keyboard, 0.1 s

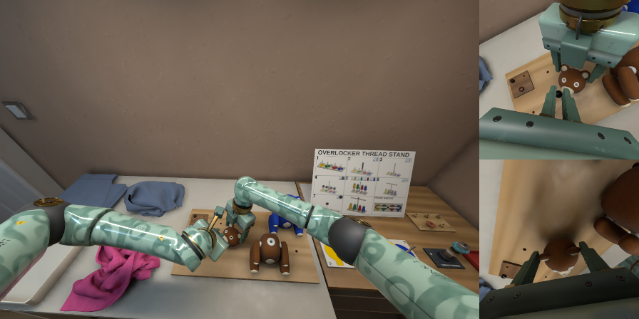R -17 591 312, -19 97 -16, 63 0 -77, 76. L -73 540 275, 17 81 56, 74 27 -61, 12. Base. Camera 657, 0 62 79, 100 0 0

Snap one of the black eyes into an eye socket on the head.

R> x2 L> d9 r1 s5 i1 e1 x12
